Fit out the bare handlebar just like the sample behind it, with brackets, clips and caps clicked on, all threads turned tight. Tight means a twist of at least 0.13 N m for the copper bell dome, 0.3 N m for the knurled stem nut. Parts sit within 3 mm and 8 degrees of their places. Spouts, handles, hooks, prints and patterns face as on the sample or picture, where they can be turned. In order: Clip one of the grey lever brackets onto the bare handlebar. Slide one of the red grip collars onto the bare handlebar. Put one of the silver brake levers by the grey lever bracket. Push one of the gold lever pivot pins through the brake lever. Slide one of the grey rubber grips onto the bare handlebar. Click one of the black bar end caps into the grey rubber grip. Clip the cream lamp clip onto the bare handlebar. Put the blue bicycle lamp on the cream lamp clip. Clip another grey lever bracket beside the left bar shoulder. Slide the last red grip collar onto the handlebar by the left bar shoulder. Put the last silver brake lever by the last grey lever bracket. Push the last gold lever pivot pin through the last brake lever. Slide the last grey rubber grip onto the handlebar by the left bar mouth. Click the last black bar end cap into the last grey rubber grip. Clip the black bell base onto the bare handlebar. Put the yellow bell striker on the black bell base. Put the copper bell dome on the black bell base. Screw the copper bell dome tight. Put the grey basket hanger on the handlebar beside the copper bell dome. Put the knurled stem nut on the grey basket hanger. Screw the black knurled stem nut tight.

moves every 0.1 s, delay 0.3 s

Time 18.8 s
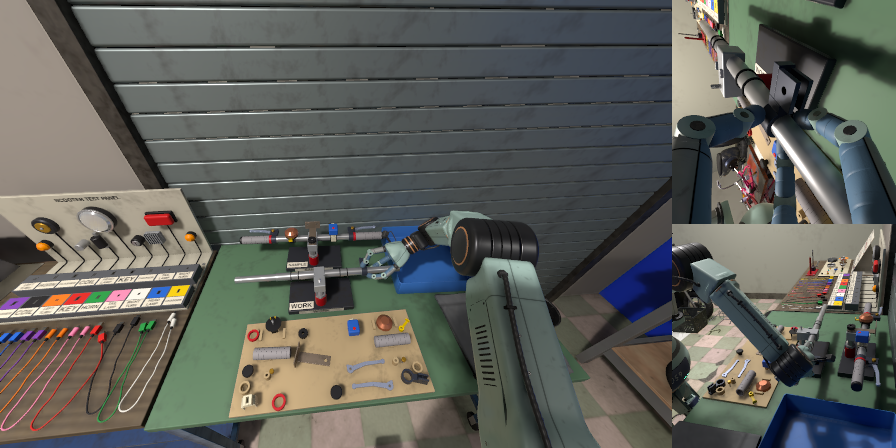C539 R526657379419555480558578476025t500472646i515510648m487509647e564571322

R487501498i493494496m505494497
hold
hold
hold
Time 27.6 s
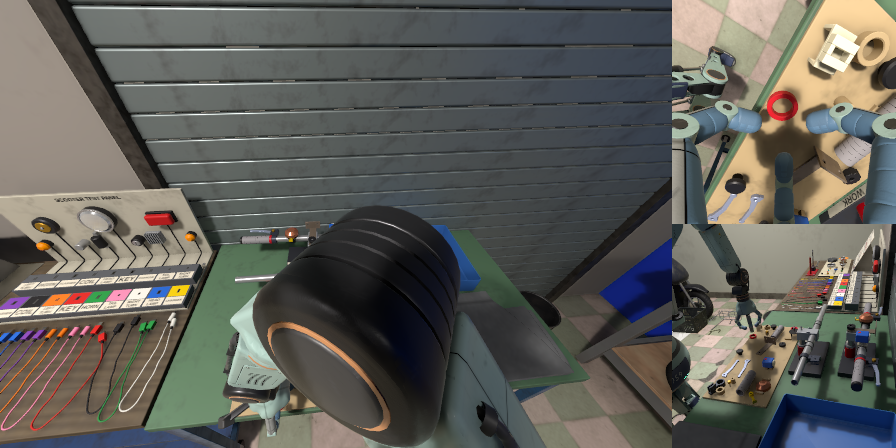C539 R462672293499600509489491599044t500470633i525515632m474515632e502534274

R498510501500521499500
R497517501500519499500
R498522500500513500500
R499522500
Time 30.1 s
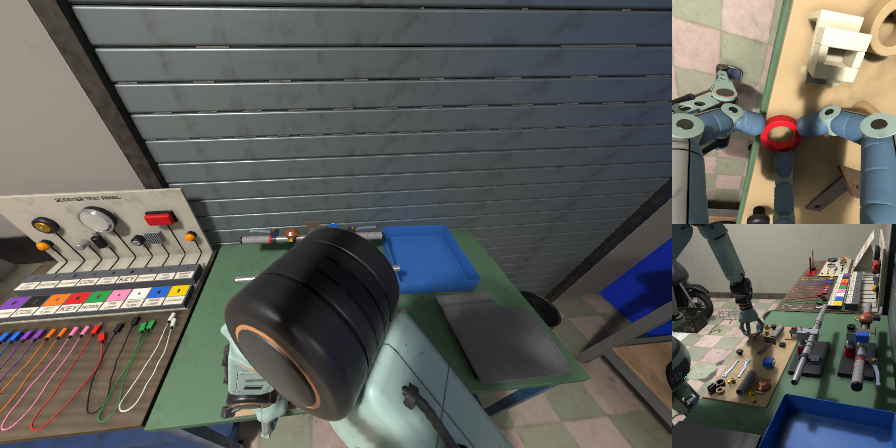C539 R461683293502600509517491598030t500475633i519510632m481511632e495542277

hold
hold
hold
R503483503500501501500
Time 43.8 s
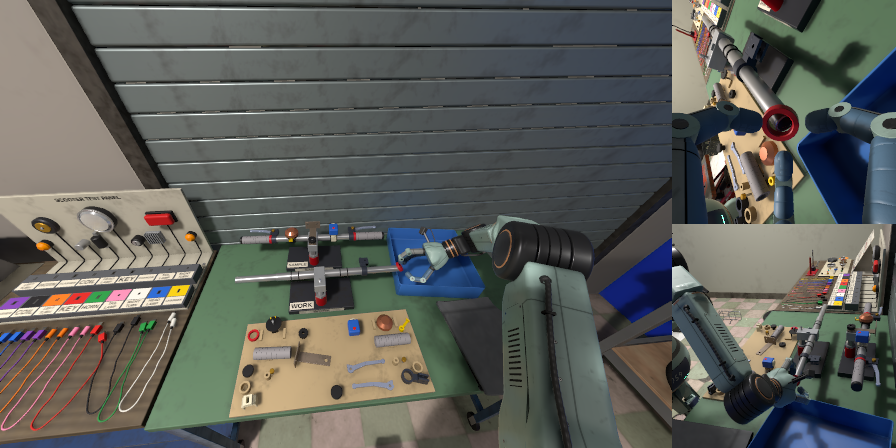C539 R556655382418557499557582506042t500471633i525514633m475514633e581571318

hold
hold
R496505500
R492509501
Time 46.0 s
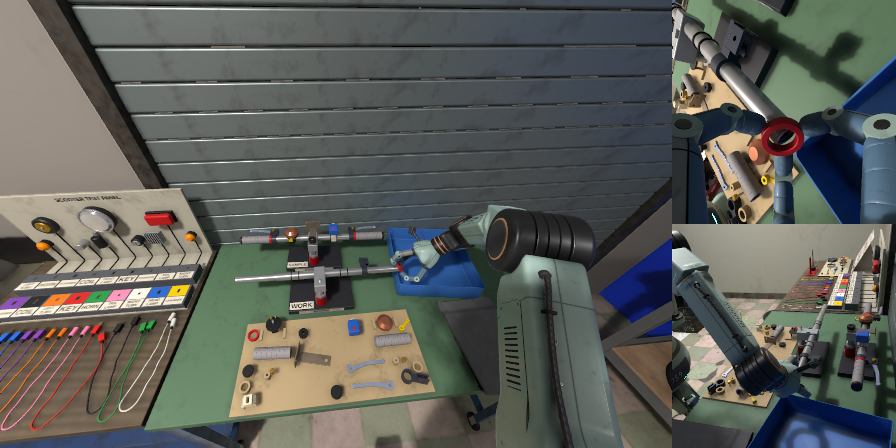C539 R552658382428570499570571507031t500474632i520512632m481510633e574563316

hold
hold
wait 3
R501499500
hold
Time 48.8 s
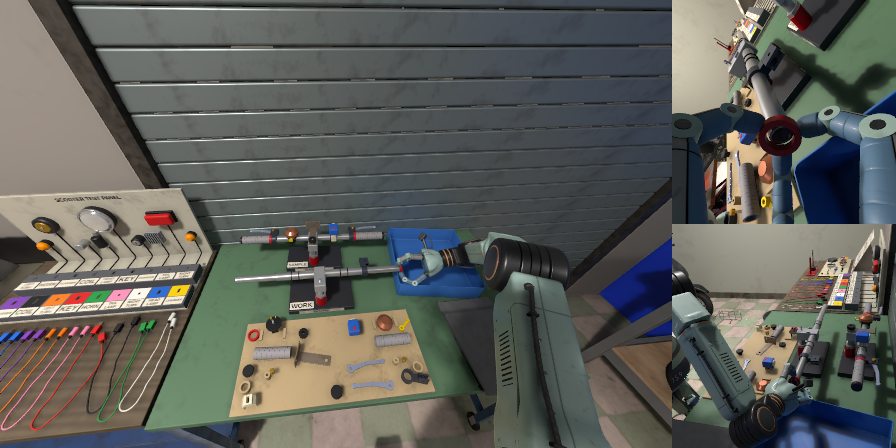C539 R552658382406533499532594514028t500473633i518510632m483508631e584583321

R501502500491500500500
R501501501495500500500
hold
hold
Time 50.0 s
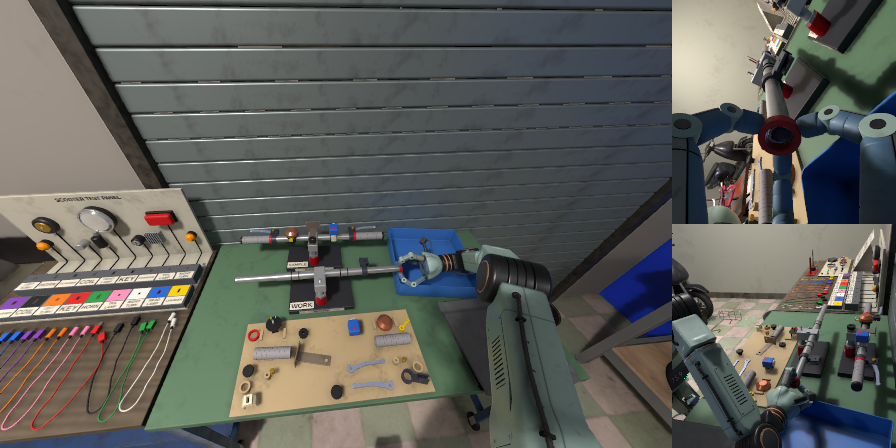C539 R552658382401514495514599502028t500473633i519509631m483508631e585596323

Rt500516490i488490492
hold
hold
R496501500496500501500t500515491i490491494m510494495
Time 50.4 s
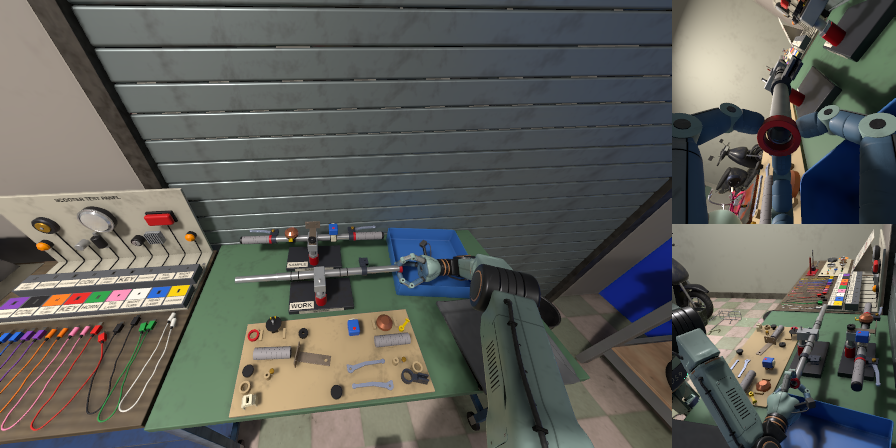C539 R551659382400499494499600501028t500473633i518509631m483507631e585605323

R495501500494500500500t500514491i491492495m508495496
R493501500493500500500t500513492i492492496m507495497
R492501499493500500500t500512492i493493496m506495497
R491501500498500500500t500511493
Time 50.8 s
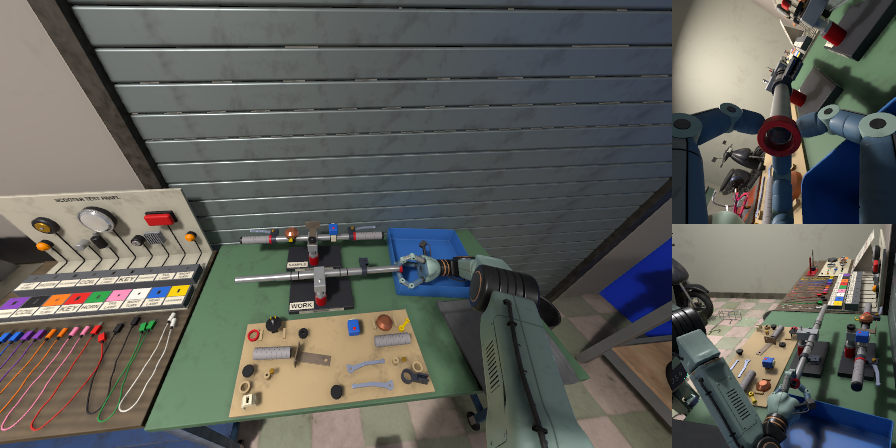C539 R551658382400498495499600498028t500473633i519509631m483508631e585605323

R490501500503500500500t500511494m505495497
R490501500503500500500t500510495i493493496
Rt500506499i490496495m509497494
Rt500505501i489497495m509498495
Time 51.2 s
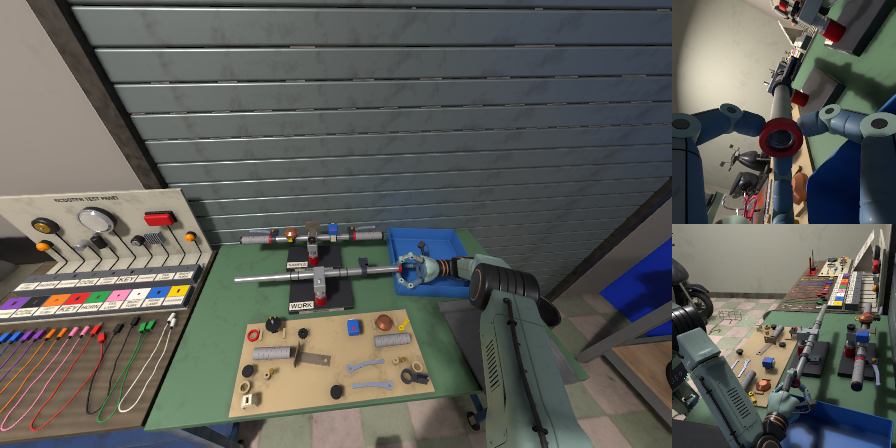C539 R549658381400498495499600493028t500474630i519509631m483508631e585604323

Ri491498496m508498496
Rt500504500i494498497m506498497
Rt500501499i499499499m502499499
R500501500t500498499i502500500m499500500
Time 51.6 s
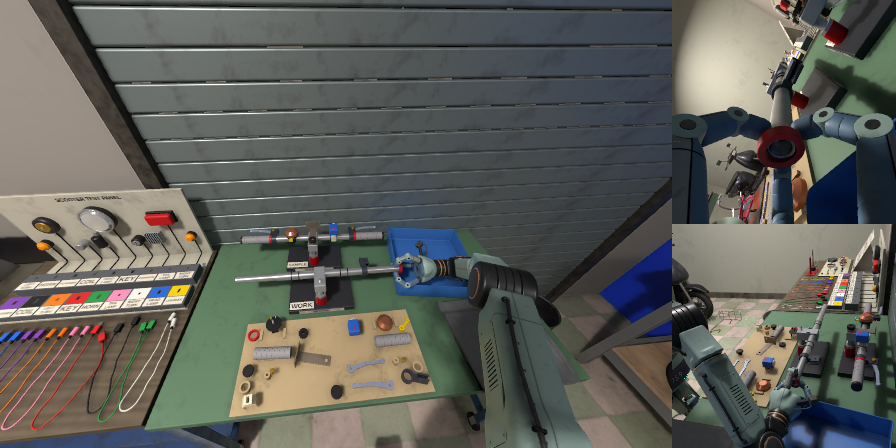C539 R548658381400498495499600495019t500480629i515507630m486506630e584603324

R500500500t500496500i503501500m497501500
R500499500t500495500i505502500m495503500
Rt500492502i509506500m490507501
R500499500t500496502i508506501m491507502
R500499500t500498502i505505501m494505502
Rt500500502
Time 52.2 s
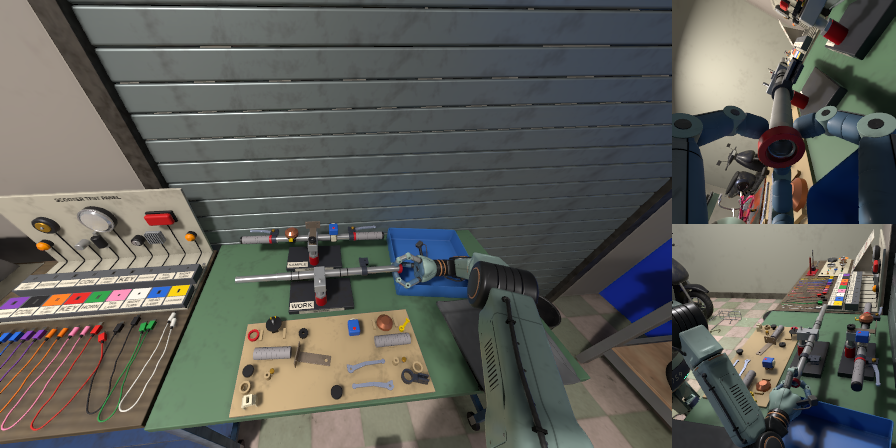C539 R548658381400498495499600495023t500477629i517508631m484507630e584603324

Ri500501501m499501501
hold
R501500500501500500500i500500501
R507500500502499498500
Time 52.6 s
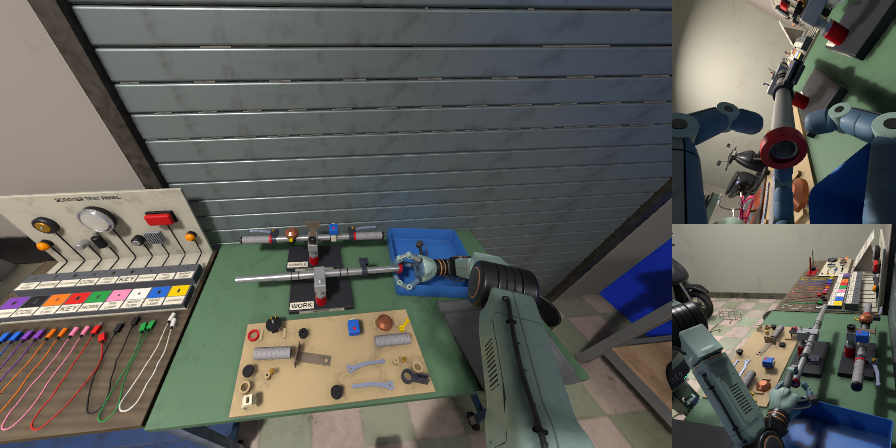C539 R548658381400498495499600495041t500471632i525514632m475514632e584602324

R514500501503498496500
R518499502504497496500
R517500502504497496500
R513500501504498497500
R510500501503499498500
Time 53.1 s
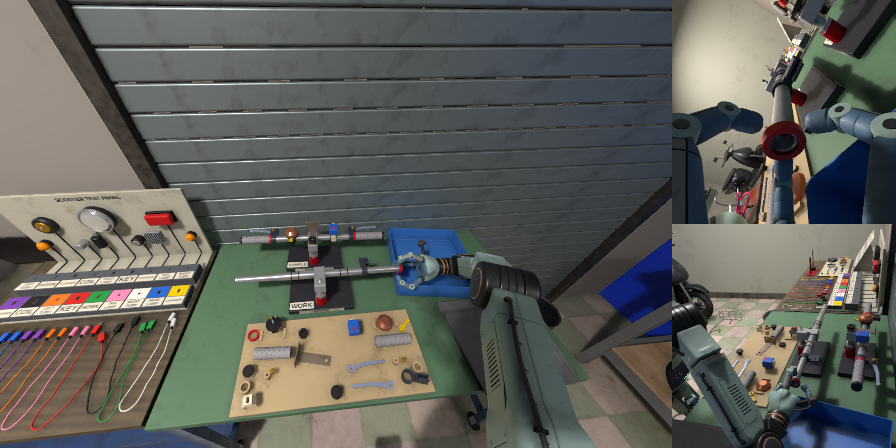C539 R551658382400502494502600497041t500471633i525514633m475514632e585603323

R505500501
R502500500500500499500
hold
hold
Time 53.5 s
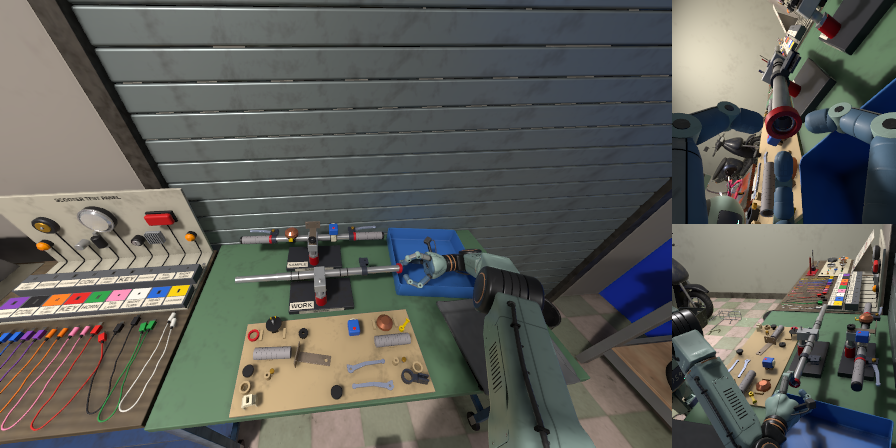C539 R557658382401507491506600503041t500471633i525514633m475514632e588606322

hold
hold
R499500500
hold
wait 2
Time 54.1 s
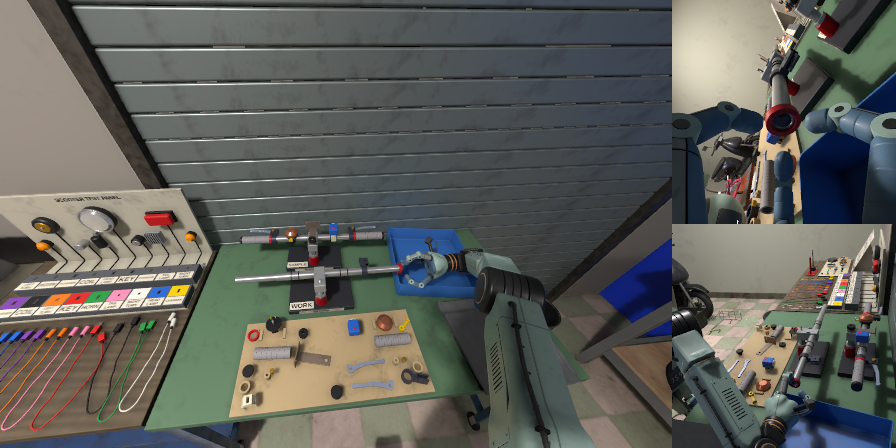C539 R557658382401508491507600503041t500471633i525514633m475514632e588606322

R499500500t500505500i496498500m504498500
R498501500
R497500500t500505500i496497500m504498500
R497500500t500503500i496497500m504498500
R498500500t500503500
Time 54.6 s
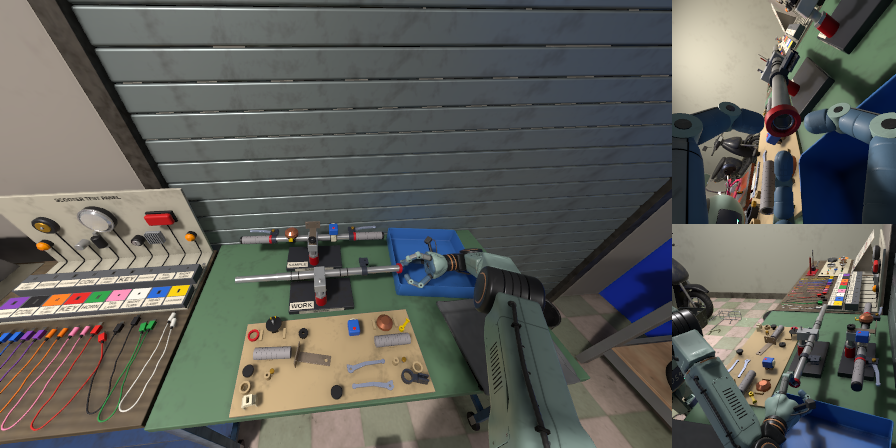C539 R557658382401508491507600503037t500474633i524514633m477513632e588606322

R498500500t500499499i497499499m502499499
Rt500503498i494497497m506497497
Rt500500499i498499499m502499499
Rt500504499i495497498m505497498
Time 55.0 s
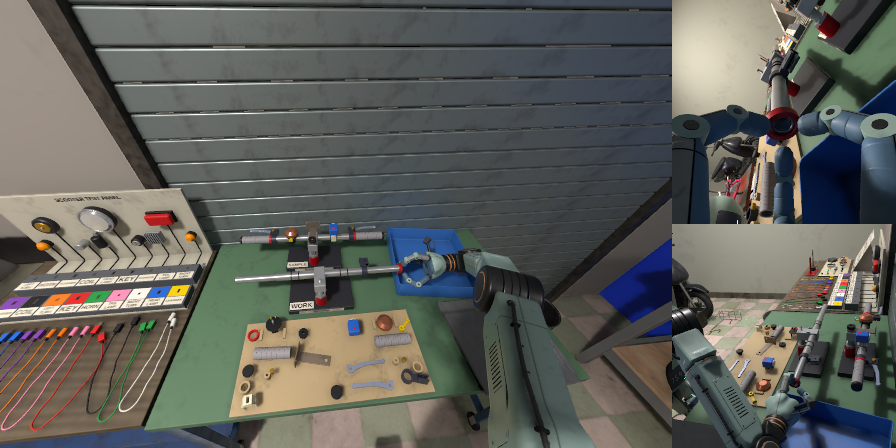C539 R556658382401508491507600503028t500478633i519511633m481511632e587605322

Rt500500502i502501502m498501502
hold
R498500500t500499501
R496500499
R495500499
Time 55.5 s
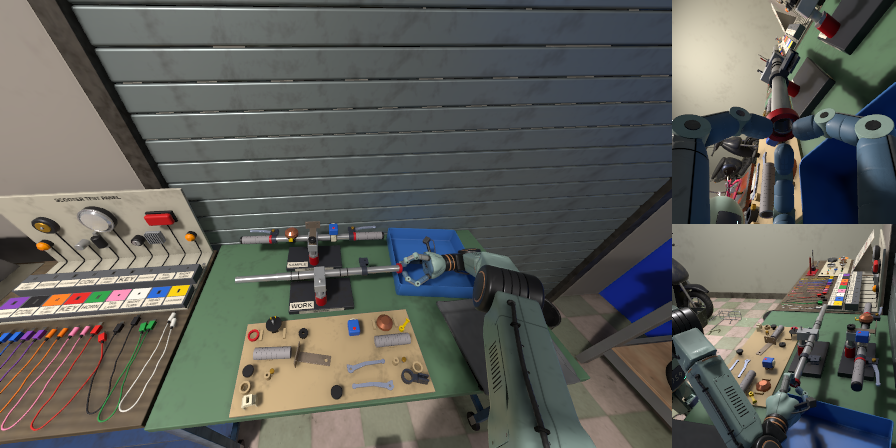C539 R556658382401508491507600503021t500480632i516509632m484509631e587605322

R494501499t500498502
R494501499
R501500500t500498502
Rt500498502i501501500
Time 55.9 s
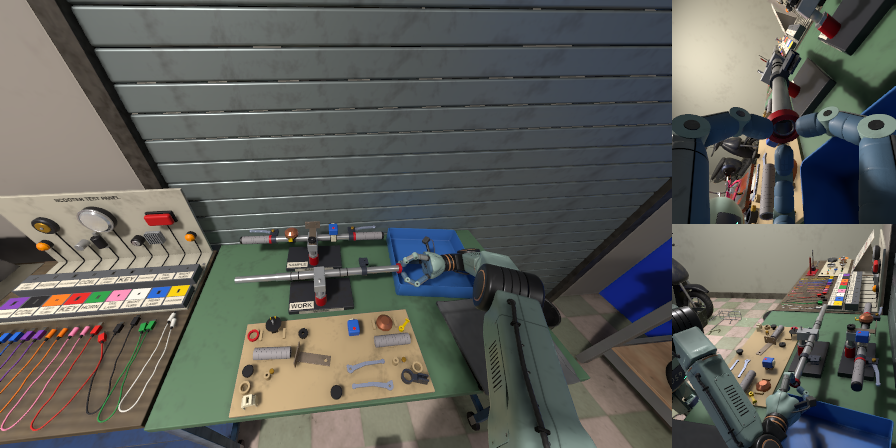C539 R555658382401507491507600503024t500480631i518510633m482510633e587604322

hold
hold
Rt500500501
Rt500501500
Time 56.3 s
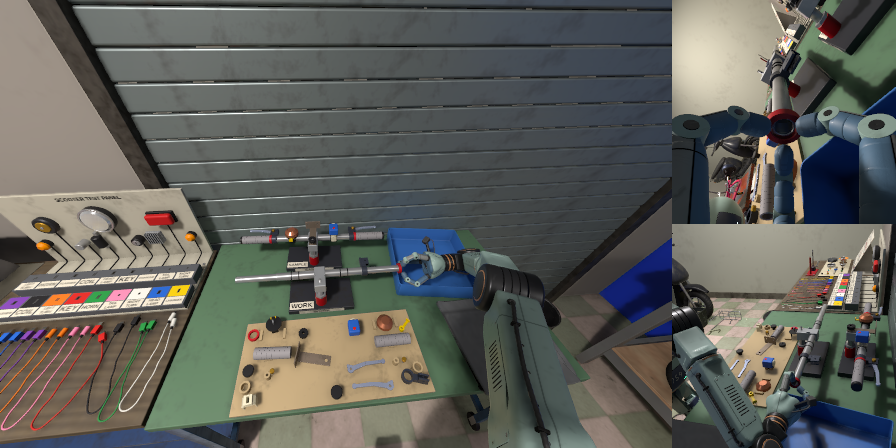C539 R555657382401508491507600503026t500479633i518510633m482510633e587604322

R499501500t500501500
R497501500t500500499
R496501500
R495500500
R495500500t500499501
R494500499t500499502i500500501
R494501499
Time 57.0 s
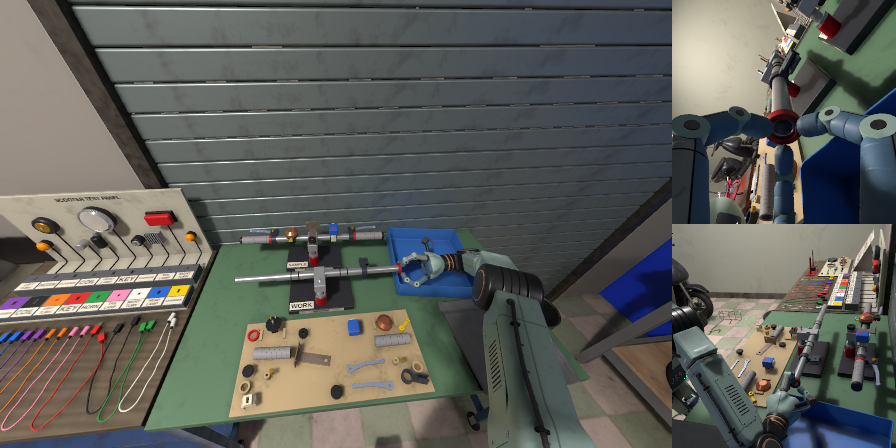C539 R554658382401507491507600503025t500480631i519510632m482510633e586604323

R494501500t500498503
hold
Rt500498504
Ri500501502
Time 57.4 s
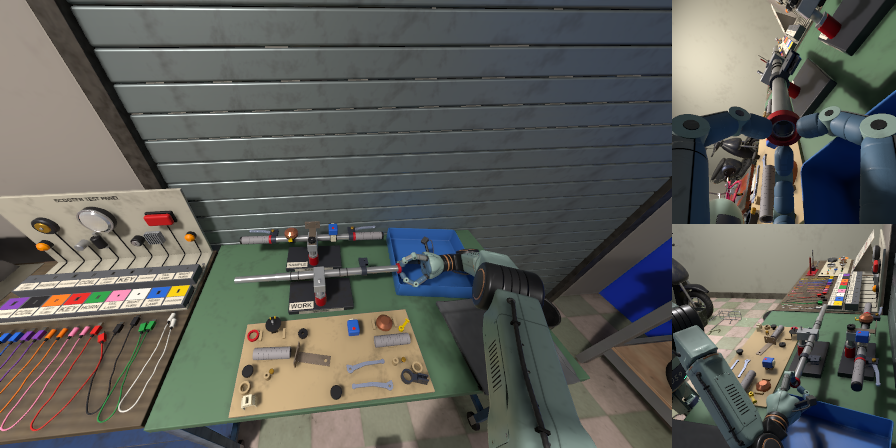C539 R554658382401507491507600503025t500480631i518510632m482511633e586603323

R494501499500500501500
R495501499500502503500i501501503
R495501499499503504500t500497504
R495501499499503504500
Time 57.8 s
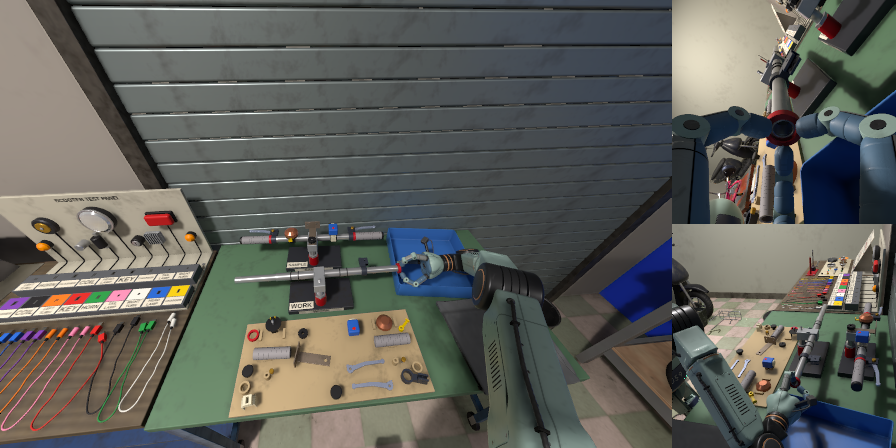C539 R554658382401507491507600503025t500480631i518510631m482511633e586603323

R494501499500502504500i501501503
R494501499
hold
hold
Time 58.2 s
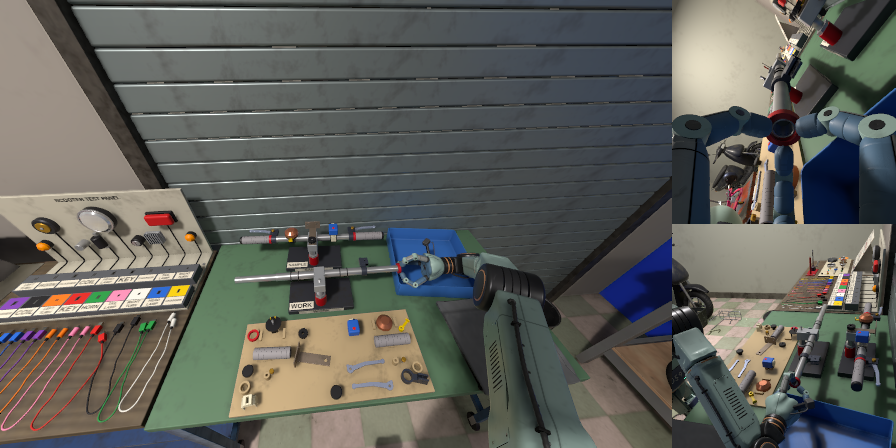C539 R554658382400502495502600502025t500480633i518510632m482511633e586604322

Ri502502502
R497500500t500491502i507505502m496502500
R501500500t500490502i508506502
R502499500500500495500t500490502i509506501m496502500
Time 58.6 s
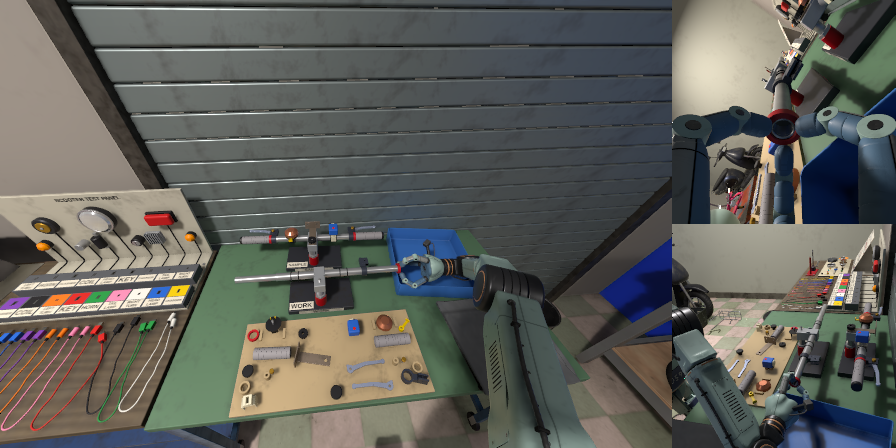C539 R554658382400500496500600503025t500479633i517510633m482511633e587605322

R502497501501499488500t500497500i502501499
R501496500501498481500t500503498i499499498
R499495500501498476500
R499494500501498475500i498498499
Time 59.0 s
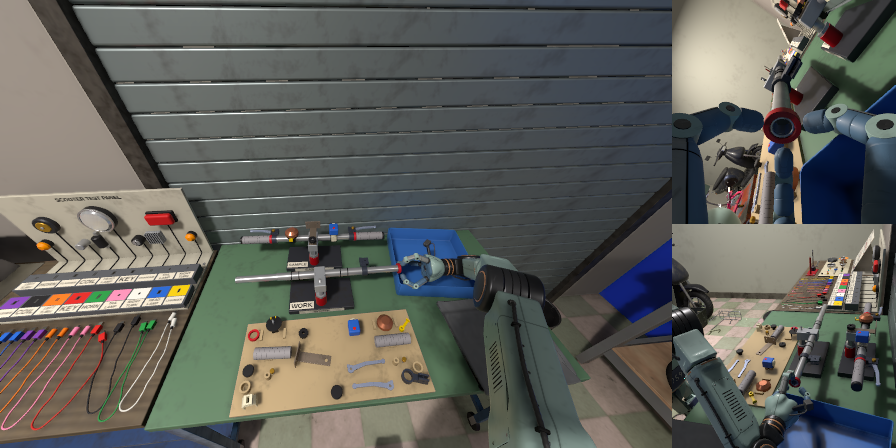C539 R555658382400503496503600503039t500471635i524515635m478512633e587603322

R500495500501498478500
R500496500501499481500
R499497500501499485500t500501500
R500498500501499490500
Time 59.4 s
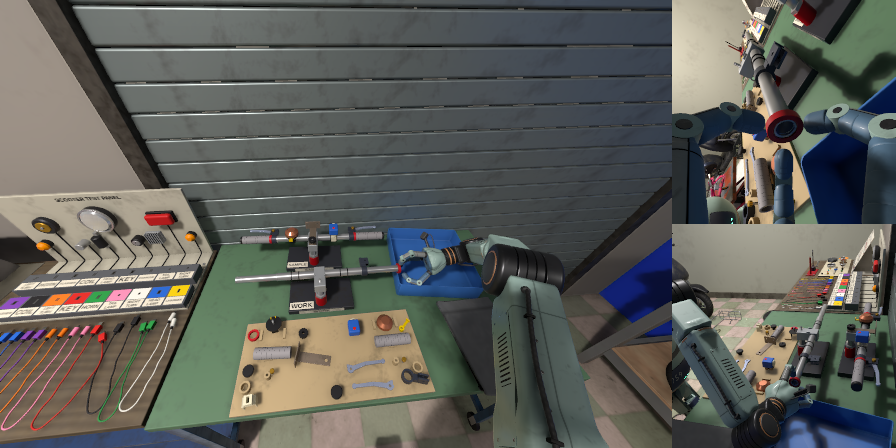C539 R555657382406533493533594504037t500473633i523514633m477513633e584586321

hold
R500500500
hold
hold
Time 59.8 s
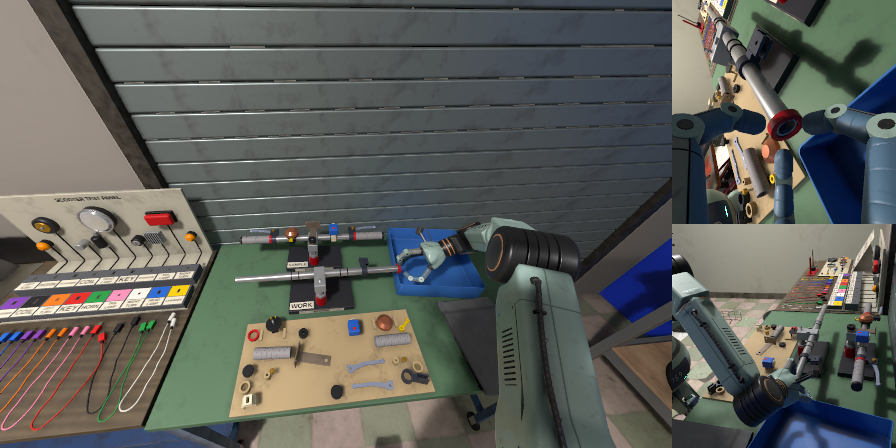C539 R555656382416554493553584506036t500474633i523513633m477513633e580574320

R498500501t500501499i498499499m502499499
R497501501500499500500t500504498i495497497m505497497
R495501500t500501499i498499499m502499499
R494500499t500503499i495497498m505497498
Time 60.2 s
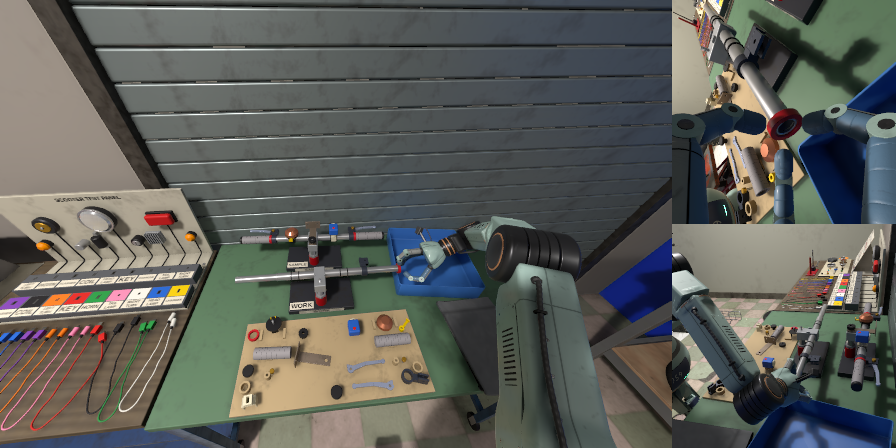C539 R555656382416554493554584506036t500474633i523513633m477513633e580574319

R491500499t500499501i500500501m500500501
R489500499t500502499i497498499m503498499
R485500498
R484500498
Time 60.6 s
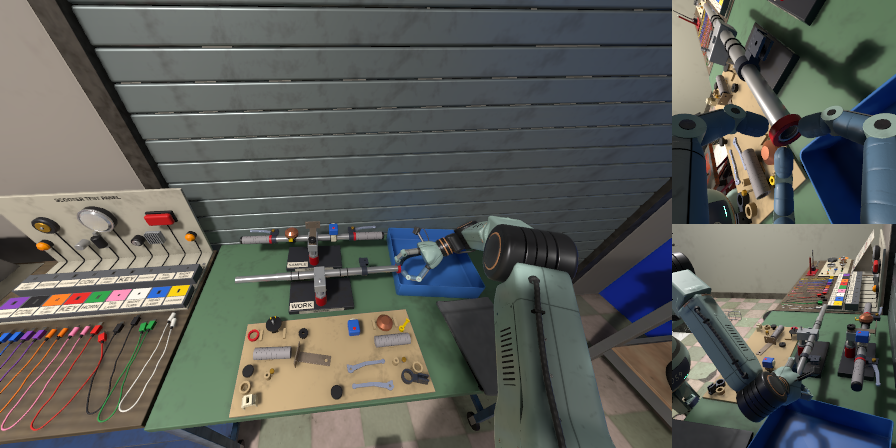C539 R553656382416554492554584507029t500476632i520511631m481511631e579574320

hold
R492500499m504498499
hold
R493501499
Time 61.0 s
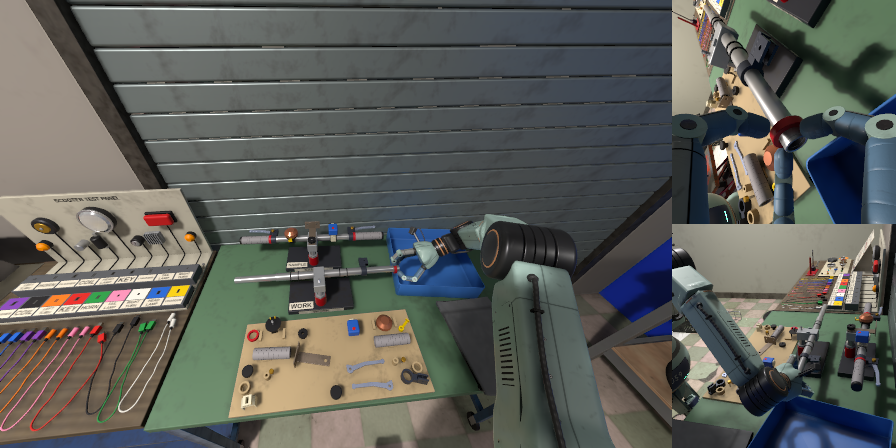C539 R549656382416554493554584507030t500478631i520513630m480511631e576572320

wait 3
R497501499
R500501500
R502501500
hold
R498500500
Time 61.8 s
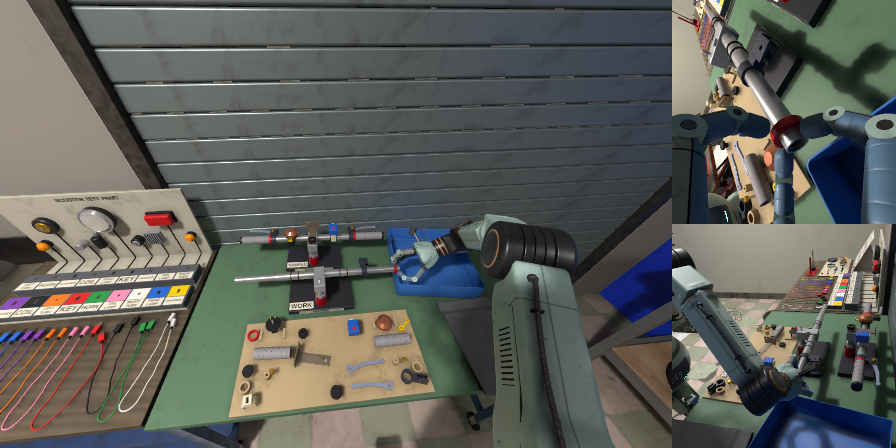C539 R550656382416554492554584507029t500478631i520512630m480511631e577572320

R494500499t500502501i497498500m503499499
R489500499t500502500
R484500498
R479501498
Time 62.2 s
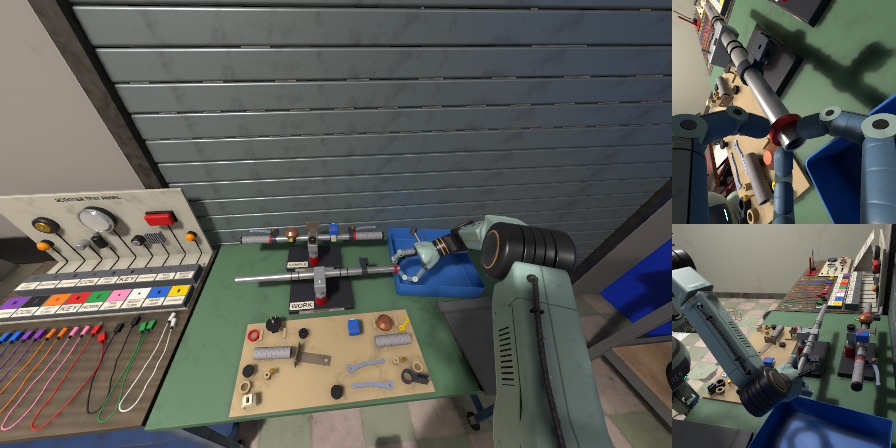C539 R550656382416554492554584507027t500478631i519511630m482510631e577572320

R474501497
R473501497i496496500
R478501498
R483501498m505495498
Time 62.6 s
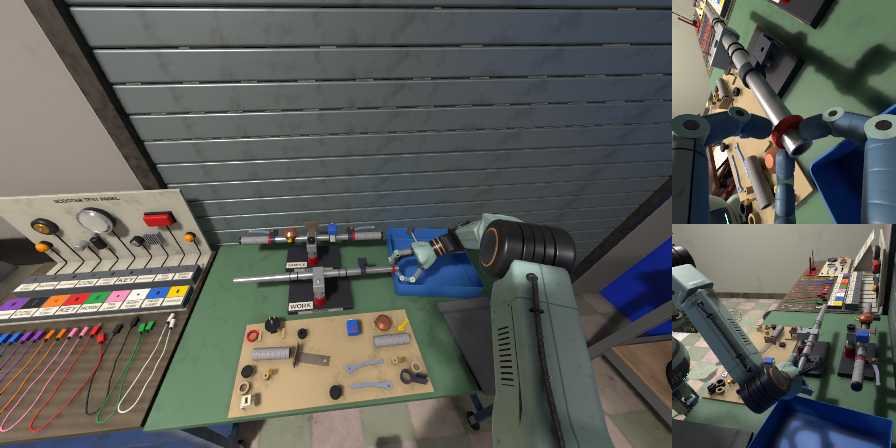C539 R546656381416554493554584507028t500480631i519512630m480513631e575571320

Ri495496500m507495498
Rt500501500i494495500m508494497
Rt500502499i493495499
Ri493494499m509493496
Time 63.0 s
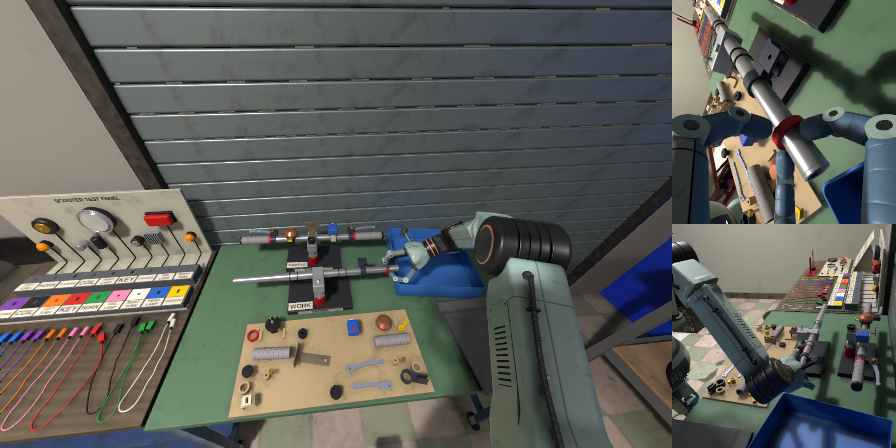C539 R541656381417555493554584507029t500480631i519513629m479513632e572569320

Rt500502499i492494498m510493496
Rt500502499i491494498m511493495
Ri491494497
Rt500502499i490493497m512492494
R491500499i489493496
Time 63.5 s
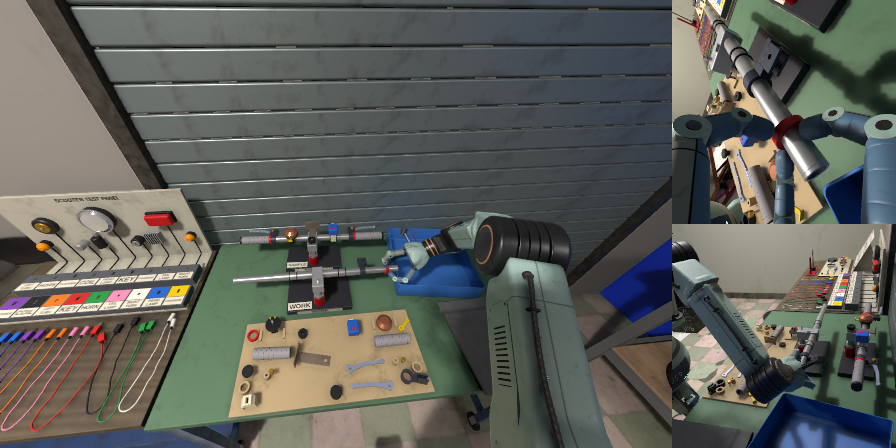C539 R541656381417555493554584507027t500482630i519512629m480513632e572569320

R486500499t500502499m513492493
R481500499t500503498i488492495m514491492
R477500498
R475500498i488492496
R474500497t500502499m514491493
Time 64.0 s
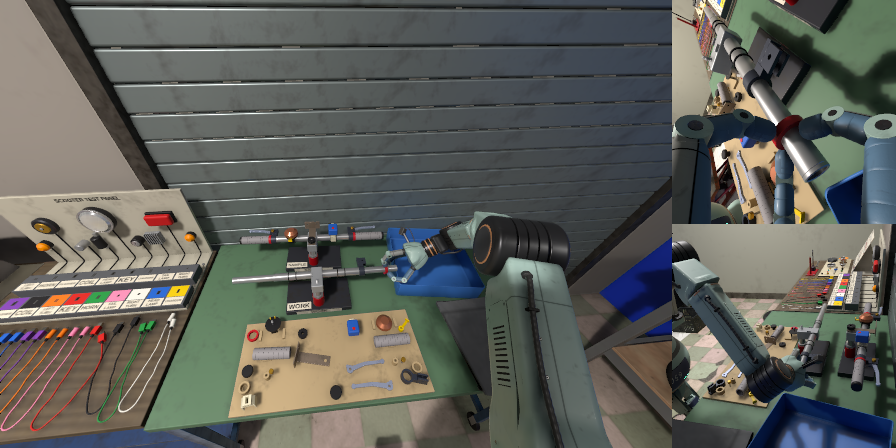C539 R540656381417555493554584507026t500484629i519512629m479513632e571569320

R475500497
R480500497
Ri489493496m513492493
Rt500501499
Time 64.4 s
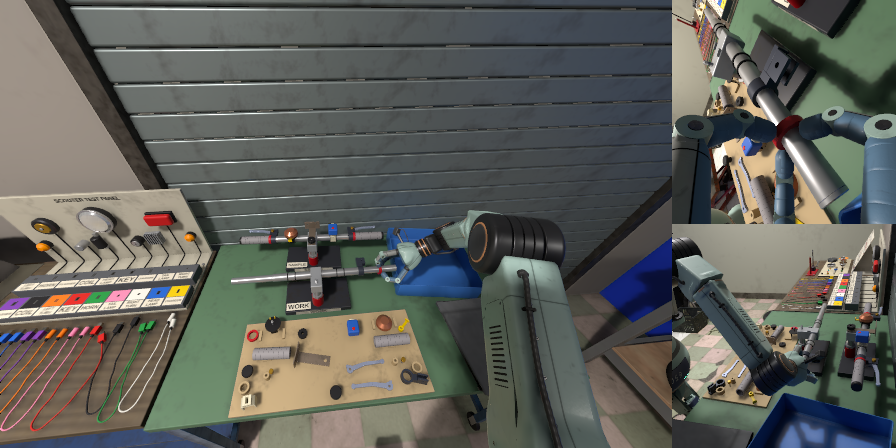C539 R534656380417555493554584507026t500484629i519512629m479513632e568567319

R488500498
hold
Ri489493497
hold
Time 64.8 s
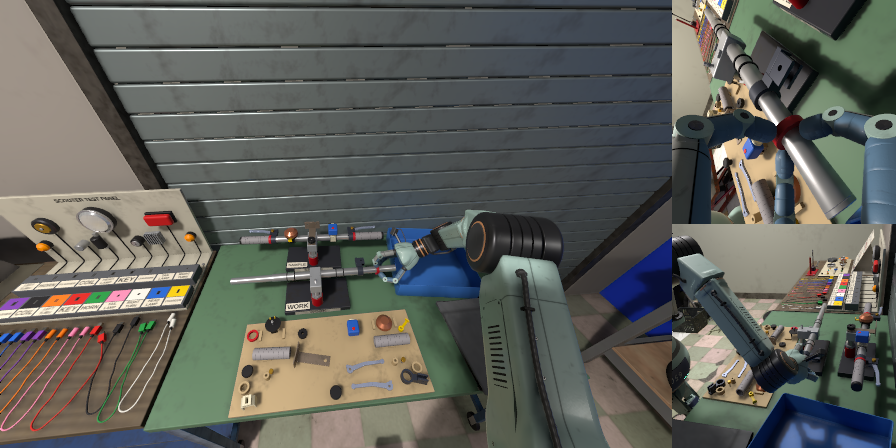C539 R533656380417555493554584507026t500484629i519512629m480513632e567567319

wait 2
R490500499i491494497m510493495
R489500500499499501500t500501500i496498500m504497499
R486500500t500499500i501500500m499500500
R483501499i501500500
